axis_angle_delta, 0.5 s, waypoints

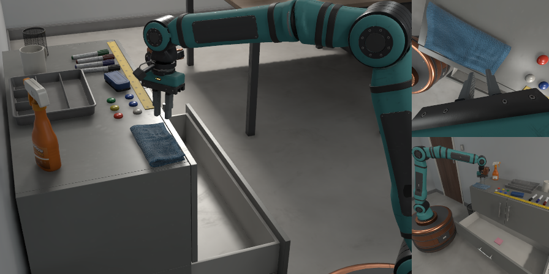R 75 747 579, -8 1 -100, 7 100 0, 25. Camera -1091 66 1276, 78 37 -50, 43 -90 1

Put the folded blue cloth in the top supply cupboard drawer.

position: 1.4 3.8 0.5; rotation: -0.25 -0.01 -0.97 37.4; gripper: 2.7
